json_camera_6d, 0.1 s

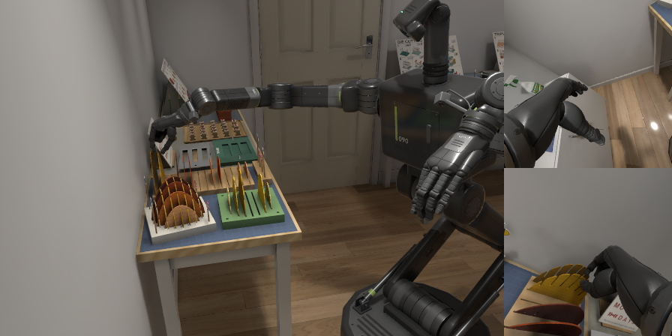R -313 -63 1393, -29 89 37, -96 -24 -16, 4, tips 15 33 124, 15 60 125, 6 43 74, -10 40 66, -21 39 60. L 362 64 803, 6 91 40, 87 -24 43, 96, tips 15 12 123, 21 -106 124, 4 -106 125, -13 -107 122, -28 -104 102. Base. Camera 629, -5 -91 -40
{"right": {"position": [-0.313, -0.063, 1.393], "rotation": [0.057, 0.398, -0.916, -0.956, -0.241, -0.164], "gripper": 0.004, "thumb": [0.015, 0.033, 0.124], "index": [0.015, 0.060, 0.125], "middle": [0.006, 0.043, 0.074], "ring": [-0.010, 0.040, 0.066], "little": [-0.021, 0.039, 0.060]}, "left": {"position": [0.362, 0.064, 0.803], "rotation": [-0.487, -0.325, 0.811, 0.872, -0.241, 0.427], "gripper": 0.096, "thumb": [0.015, 0.012, 0.123], "index": [0.021, -0.106, 0.124], "middle": [0.004, -0.106, 0.125], "ring": [-0.013, -0.107, 0.122], "little": [-0.028, -0.104, 0.102]}, "base": [0.000, 0.000, 0.000]}

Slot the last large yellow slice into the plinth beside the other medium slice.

{"right": {"position": [-0.312, -0.053, 1.398], "rotation": [0.057, 0.398, -0.916, -0.956, -0.242, -0.164], "gripper": 0.004, "thumb": [0.015, 0.034, 0.124], "index": [0.015, 0.060, 0.125], "middle": [0.006, 0.043, 0.074], "ring": [-0.010, 0.040, 0.066], "little": [-0.021, 0.039, 0.060]}, "left": {"position": [0.362, 0.064, 0.803], "rotation": [-0.487, -0.325, 0.811, 0.872, -0.240, 0.428], "gripper": 0.096, "thumb": [0.015, 0.012, 0.123], "index": [0.021, -0.106, 0.124], "middle": [0.004, -0.106, 0.125], "ring": [-0.013, -0.107, 0.122], "little": [-0.028, -0.104, 0.102]}, "base": [0.000, 0.000, 0.000]}
